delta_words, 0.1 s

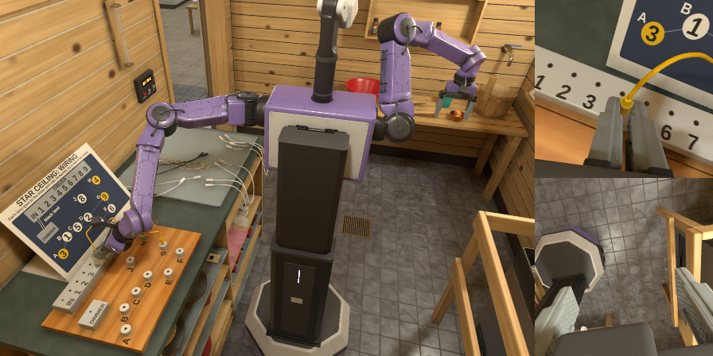R 703 662 1243, 0 100 0, 97 0 -23, 94. L -524 903 764, -73 68 1, 1 0 100, 10. Base. Camera 1023, 0 62 79, 100 -1 0

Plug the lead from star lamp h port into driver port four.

R right 0 L left 25 down 12 away 1 tipaway 0 close 10
